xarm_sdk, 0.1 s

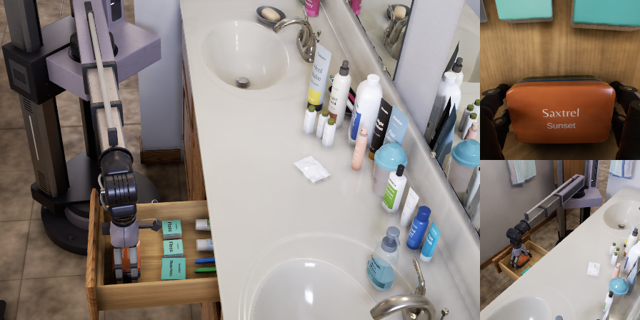R 681 -490 650, 0 0 -100, 71 -70 0, 124, tips 19 -70 147, 18 70 147, -18 70 147, -18 -70 146. Camera 1509 -1216 1921, -43 63 -65, 79 60 5
arm.set_servo_cartesian([680.8, -489.5, 649.9, -179.9, 0.2, 45.2])
arm.set_gripper_position(838)
arm.move_thumb(18.6, -70.4, 146.7)
arm.move_index(18.4, 69.9, 146.7)
arm.move_middle(-18.4, 69.9, 147.0)
arm.move_ring(-18.4, -70.2, 146.5)

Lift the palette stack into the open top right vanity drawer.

arm.set_servo_cartesian([680.8, -489.5, 660.9, -179.9, 0.2, 45.2])
arm.set_gripper_position(836)
arm.move_thumb(18.6, -70.3, 146.7)
arm.move_index(18.4, 69.0, 147.2)
arm.move_middle(-18.4, 69.8, 147.0)
arm.move_ring(-18.4, -70.4, 146.5)
